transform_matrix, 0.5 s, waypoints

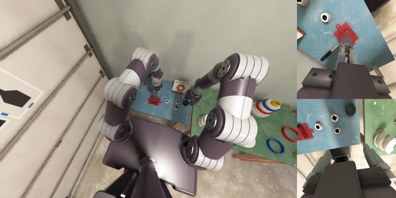R 413 -184 909, 0 0 -100, 0 -100 0, 94. L 463 87 856, -1 0 -100, -63 78 1, 12. Base. Head 16 62. Camera 5 17 1592, 45 13 -88, 27 -96 0
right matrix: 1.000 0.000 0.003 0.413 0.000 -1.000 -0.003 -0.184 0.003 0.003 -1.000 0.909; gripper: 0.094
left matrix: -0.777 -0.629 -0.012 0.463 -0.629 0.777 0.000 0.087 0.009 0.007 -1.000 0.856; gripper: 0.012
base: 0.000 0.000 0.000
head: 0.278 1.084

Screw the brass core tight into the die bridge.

right matrix: 1.000 0.000 0.003 0.413 0.000 -1.000 -0.004 -0.184 0.003 0.004 -1.000 0.908
left matrix: -1.000 0.014 -0.013 0.463 0.014 1.000 0.006 0.087 0.013 0.006 -1.000 0.855; gripper: 0.024
head: 0.276 1.081
